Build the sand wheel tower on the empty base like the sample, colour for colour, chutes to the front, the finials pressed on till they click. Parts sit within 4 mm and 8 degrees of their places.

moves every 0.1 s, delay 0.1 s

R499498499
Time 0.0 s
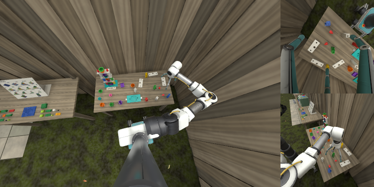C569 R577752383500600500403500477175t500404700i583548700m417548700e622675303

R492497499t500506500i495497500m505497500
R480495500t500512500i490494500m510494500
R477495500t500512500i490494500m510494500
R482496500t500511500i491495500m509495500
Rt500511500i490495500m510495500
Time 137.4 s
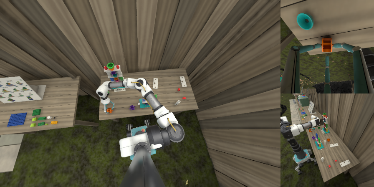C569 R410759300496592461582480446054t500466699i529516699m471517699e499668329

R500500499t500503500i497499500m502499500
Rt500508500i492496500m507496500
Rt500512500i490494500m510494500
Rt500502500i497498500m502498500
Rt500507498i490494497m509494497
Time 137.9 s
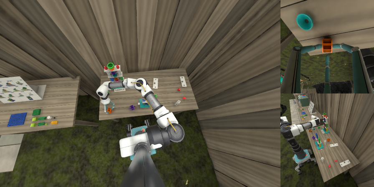C569 R410759300496592461582481446039t500474700i523514700m478513699e499668329

Rt500514495i481487493m516491494
Rt500519494i477485491m522488492
R500495499i481483492m515492495
R500491499t500520494i483478492m509495497
R500483499t500520495i484477492m507496498e499487501
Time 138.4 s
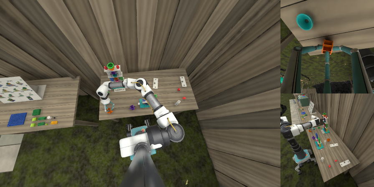C569 R410758300496592461582480446023t500476698i516516698m494504694e499667329

R499477499t500514497i492480495m500500501e499484501
R499477499t500513497i492479495e499485501
R500482498t500514497i491479495e499491501
R500489499i490479495e500496501
Rt500516496i489480494m502498499
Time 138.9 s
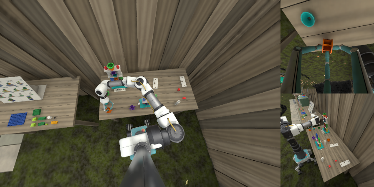C569 R410751300496592461582481446025t500475699i519514699m494504695e499662330

hold
hold
Rt500515496i487480493m501500500
hold
hold
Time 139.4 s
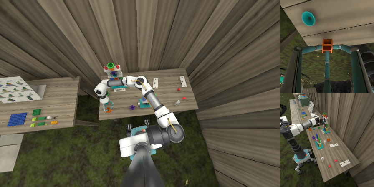C569 R410750300496592461582480446024t500476699i520513699m495503694e499661330

hold
R501500500
Ri486479493m501500499
Rt500516496m502500499
Ri485479493
Rt500517495i484478492m502499499
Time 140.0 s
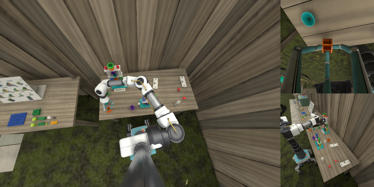C569 R410751300496592461582480446024t500475699i521513699m495503694e500662330

hold
Rt500518495i483477491m503498499
R502497499i482477491
R507494500t500519495i482476491m503498499
R515487502500499500500
R527478505
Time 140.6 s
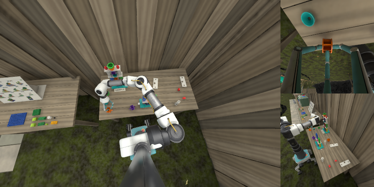C569 R411750300496592461582480446023t500476699i521513699m496503694e501661330

R537469508500498499500t500517495i484477491m501499499
R547461510500497499500
R552457511i484478492m501500500
R555455511500497500500t500518495i483477491m502499500
R556455511500497500500t500519495i481476490m503498499
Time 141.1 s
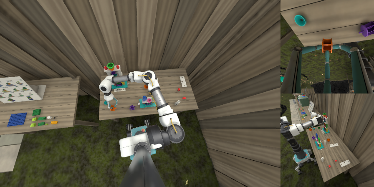C569 R426738304497592461583480448024t500476699i521513699m496503694e515652336

R556455511500496500500
R555455511499496499500t500518495i482476491m502499499
R555455511499496499500i483477491m501499499e553474501
R554454511
R555455511499497499500t500517496i484478492m500499500
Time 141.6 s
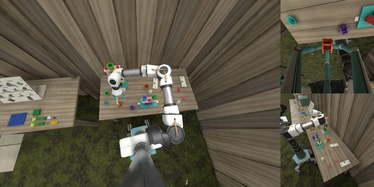C569 R451718309499592461586481452024t500476699i521513699m496503694e543638339

R555455511499497499500t500517495i483478491
R555455511499496499500i483477491m501499500
R554454511500496499500
R554455511
R555458511500497499500e550486484
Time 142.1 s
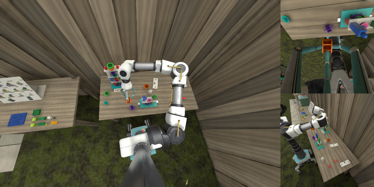C569 R472701314500592460588481456024t500475699i521513699m495503694e560632336

R558463512499497499500e548489482
R561471512499496499500
R563481513
R563491513500497499500
R561501513500497499500
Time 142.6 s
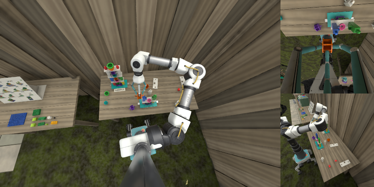C569 R496687319502592460589480459024t500475699i521513699m495503694e581629329

R551515510499496499500e539514482
R538530507e530518487
R524541504499497499500
R511546502
R504541500
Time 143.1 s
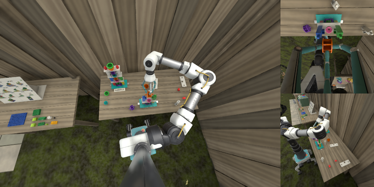C569 R516695324504591459591480463024t500475699i521513699m495503694e596635322

R500531499501499500500
R499518499501499500500
R499509499
hold
R499500499
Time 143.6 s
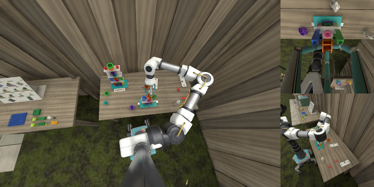C569 R517707324505591460591479465024t500475699i521513699m495503694e597641323

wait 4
R498498499
hold
hold
R499498498
hold
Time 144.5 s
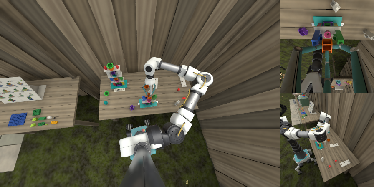C569 R517707324505591460591479465024t500475699i521513699m495503694e596641323

hold
R499499499
R500500500
R500502500
R501504500
R501505499500499500500
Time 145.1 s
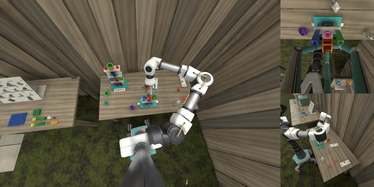C569 R517708324505591460591479465024t500475699i521513699m495503694e597641323

R500506499
R500506499
R499506499
R499506499
R499506499t500517496i483478492m500500499
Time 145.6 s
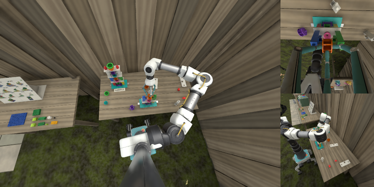C569 R517711324505591460592479466024t500475699i521513699m495503694e597642323

R500506499
R500506499
R500506498i482479491m504498499
R499506498
R499506498i482477491m502500500
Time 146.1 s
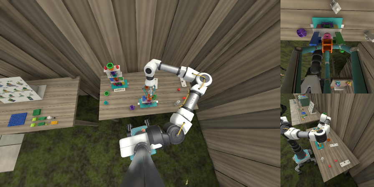C569 R517714324505591460592479466024t500475699i521513699m496503694e597643323

R499506499i483478491m500501500e502501499
R499506499t500516496i484479492m499501501e502501499
R499506499e502502499
R499506499t500515496i484480492e502502499
R499506499i484481493m502499499
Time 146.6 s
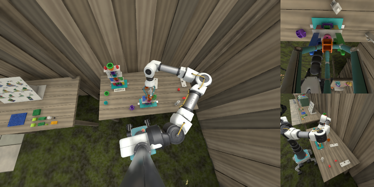C569 R517717324505591460592479466025t500475699i521513699m495504695e597644323

R499506499i484482493m501499499
R499506499i485482493
R499506499t500514497i486481493m498501501
R499506499
R499506499t500515496i484481492m501499499
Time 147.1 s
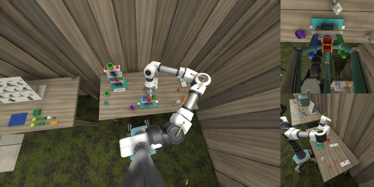C569 R517720324505591460592479466025t500475699i521513699m494504695e596645324

R500506498
R500505498t500514496i485482493m501499499
R500504498t500515496i486481493m499501501
R499503499t500516496i485480493m500501501
Ri484481492m503498499
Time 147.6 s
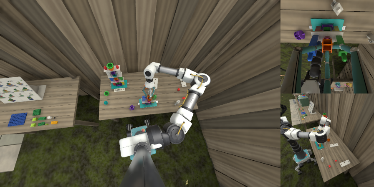C569 R517722324505591460592479466025t500475699i521513699m494504694e597646324

hold
Rt500515496i485481493m501498499
Rt500514496i486481493m497502501
hold
Rt500510498i489488496m498502501
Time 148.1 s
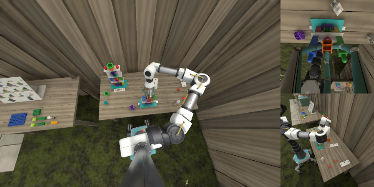C569 R517723324505591460592480466024t500475699i521513699m494503694e597646324

Rt500503500i496495499m501499500
Rt500499500i501500500
Rt500498500i501500500m501499499
Rt500498500i502500500m499501500
Rt500498500i502500500m498501500
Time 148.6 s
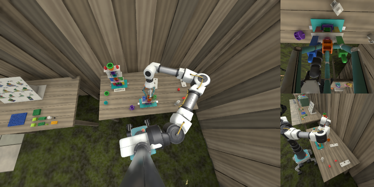C569 R517723324505591460592479466028t500473699i523515700m494503694e596646324

Rt500495500i505502500m492504501
Rt500494500m485508503
Rt500494500i503501500m485509504
Rt500494500m488507503
Rm494504502
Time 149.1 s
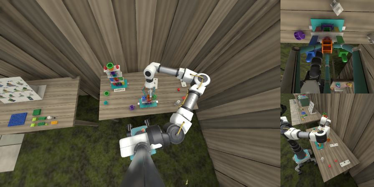C569 R517722324505591460592480466045t500470699i526515699m478513698e596646324

Rt500494501i502501500m497502501
R499499499
hold
R499499499m499500500
R499496500t500495501
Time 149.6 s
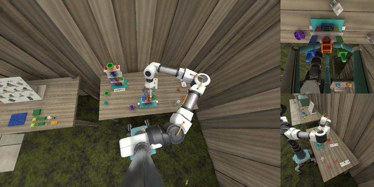C569 R517722325505591460592480466050t500468699i528516699m475515699e596646324

R498491503i499500500
R498481507
R498473512t500500501i498499500
R503469518501501500500t500505500
R509472525502502499500t500500499i504502500m494503500
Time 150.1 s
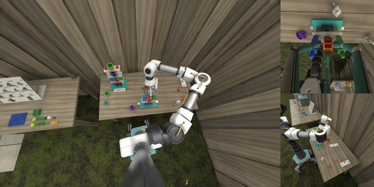C569 R517716327505591460592480466052t500464700i527515699m474515699e596644324

R519484533503504499500t500493499i510506500m490506500
R528498538504505498500t500486500i514508500m486509500
R536510543505506498500t500484500i516509500m485509500e516502489
R541517545506507498500t500486500i513508500m487508500
R543521547507507498500
